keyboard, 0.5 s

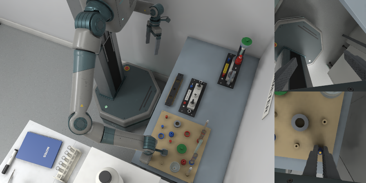R -25 1519 346, 0 100 0, -41 0 -91, 12. L 5 1472 1059, -13 92 -36, 38 -29 -88, 128. Base. Camera 2309, -5 89 45, 100 6 0

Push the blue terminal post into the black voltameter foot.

R> d11 r34 w17 x12
